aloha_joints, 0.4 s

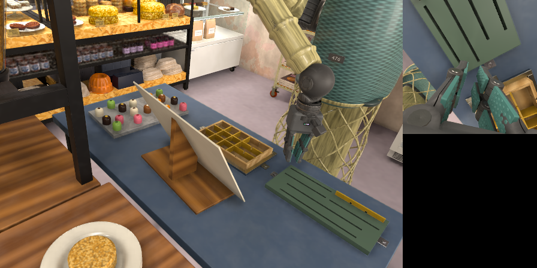R joints 116 13 52 102 -67 -57 37, 685 76 76, -1 0 -100, 60 -80 0, 18. Torso joints 659. Camera 1456 272 586, -69 -48 -54, -61 78 10
[2.025, 0.218, 0.913, 1.783, -1.170, -0.987, 0.648, 0.16, 0.659]

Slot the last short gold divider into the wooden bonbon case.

[1.964, 0.116, 0.994, 1.674, -1.176, -1.042, 0.391, 0.16, 0.659]
